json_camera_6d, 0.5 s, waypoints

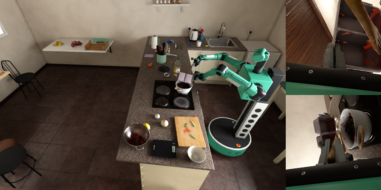R 640 -374 2032, -69 64 -34, 12 57 82, 8. L 572 -247 1863, -90 -11 -42, -21 95 22, 2. Base. Camera 1305, -3 -76 -65
{"right": {"position": [0.640, -0.374, 2.032], "rotation": [-0.712, -0.524, 0.468, 0.118, 0.567, 0.815], "gripper": 0.008}, "left": {"position": [0.572, -0.247, 1.863], "rotation": [-0.376, -0.283, 0.883, -0.211, 0.953, 0.216], "gripper": 0.002}, "base": [0.000, 0.000, 0.000]}

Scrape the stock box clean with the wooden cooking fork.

{"right": {"position": [0.599, -0.394, 2.081], "rotation": [-0.699, -0.478, 0.532, 0.020, 0.731, 0.682], "gripper": 0.000}, "left": {"position": [0.571, -0.246, 1.863], "rotation": [-0.377, -0.283, 0.882, -0.212, 0.953, 0.215], "gripper": 0.000}, "base": [0.000, 0.000, 0.000]}
